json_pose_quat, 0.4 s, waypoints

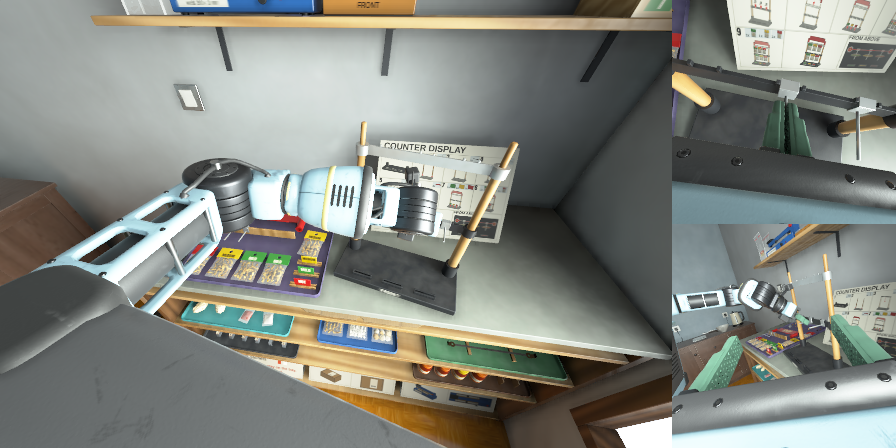R 362 -366 294, 40 90 18, 91 -40 -1, 101. L 587 19 189, 70 0 -71, -1 -100 -1, 3. Base. Head 21 42. Camera 112 30 584, 69 26 -67, 35 -94 0
{"right": {"position": [0.362, -0.366, 0.294], "rotation": [0.421, -0.536, -0.347, -0.644], "gripper": 0.101}, "left": {"position": [0.587, 0.019, 0.189], "rotation": [0.003, -0.925, 0.008, -0.380], "gripper": 0.003}, "base": [0.000, 0.000, 0.000], "head": [0.362, 0.734]}

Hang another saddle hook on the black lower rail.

{"right": {"position": [0.362, -0.366, 0.293]}, "left": {"position": [0.586, 0.019, 0.189], "gripper": 0.017}}
